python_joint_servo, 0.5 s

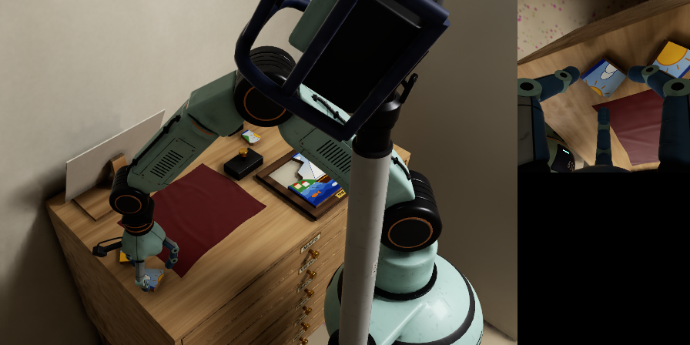R joints -43 36 100 -5 41 95, 373 352 39, -1 -1 -100, 66 -75 0, 67, tips 0 -41 147, 36 20 147, -37 21 147. Torso joints 314. Base. Camera -316 697 1027, 52 -51 -69, -70 -71 0
arm.servo_j([-0.748, 0.630, 1.739, -0.084, 0.722, 1.662])
arm.gripper.move(0.067)
arm.move_thumb(0.000, -0.041, 0.147)
arm.move_index(0.036, 0.020, 0.147)
arm.move_middle(-0.037, 0.021, 0.147)
torso.move(0.314)
base.move(0.000, 0.000, 0.000)

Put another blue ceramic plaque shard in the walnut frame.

arm.servo_j([-0.746, 0.668, 1.742, -0.088, 0.682, 1.666])
arm.move_middle(-0.036, 0.021, 0.147)
